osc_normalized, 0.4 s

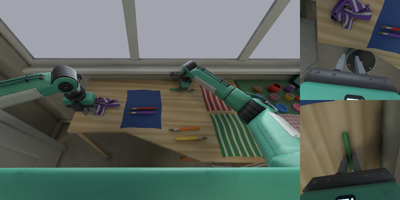R 729 -225 758, 18 -1 -98, 98 -1 18, 17. L 430 283 912, 0 0 -100, 0 -100 0, 30. Base. Head 0 52. Camera 130 1 1395, 61 0 -79, 0 -100 0

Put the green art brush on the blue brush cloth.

[0.000, -0.002, 0.000, 0.000, 0.000, 0.000, 0.80, 0.000, 0.000, 0.000, 0.000, 0.000, 0.000, 0.45, 0.000, 0.000, 0.000, 0.000, 0.000]
